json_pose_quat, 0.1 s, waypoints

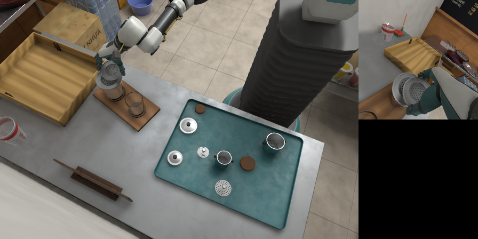R 351 -769 157, 13 -1 -99, -6 -100 0, 87, tips 16 2 126, 24 104 125, 0 105 126, -10 40 66, -22 39 60. Base. Camera 902 -380 943, -44 -10 -89, -21 98 0
{"arm": {"position": [0.351, -0.769, 0.157], "rotation": [0.004, 0.997, -0.032, 0.067], "gripper": 0.087, "thumb": [0.016, 0.002, 0.126], "index": [0.024, 0.104, 0.125], "middle": [0.000, 0.105, 0.126], "ring": [-0.010, 0.040, 0.066], "little": [-0.022, 0.039, 0.060]}, "base": [0.000, 0.000, 0.000]}

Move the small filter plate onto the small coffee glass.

{"arm": {"position": [0.364, -0.724, 0.168], "rotation": [0.015, 0.992, -0.087, 0.091], "gripper": 0.073, "thumb": [0.015, 0.009, 0.126], "index": [0.024, 0.106, 0.124], "middle": [0.000, 0.097, 0.127], "little": [-0.021, 0.040, 0.060]}}
